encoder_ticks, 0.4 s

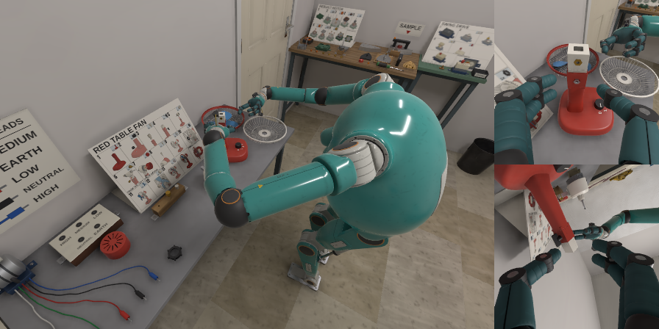R joints 61 43 -32 63 -34 71 17, 580 -90 171, 1 100 1, -94 0 34, 43, tips 0 -31 145, 12 29 147, -12 29 147. L joints 73 72 -57 105 -75 22 -117, 589 102 199, 47 -77 -43, -86 -51 -1, 55, tips 0 37 145, 12 -35 147, -12 -36 147. Torso joints 432. Base. Camera 88 746 796, 34 -61 -71, -86 -51 2
2740,2536,1686,2760,1656,2858,2241,43,0,-31,145,12,29,147,-12,29,147,2877,2864,1397,3244,1197,2298,722,55,0,37,145,12,-35,147,-12,-36,147,432,0,0,2048

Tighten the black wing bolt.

2739,2536,1686,2762,1656,2856,2242,43,0,-31,145,12,29,146,-12,29,147,2907,2808,1357,3205,1138,2280,777,51,0,35,145,12,-34,147,-12,-34,147,432,0,0,2048
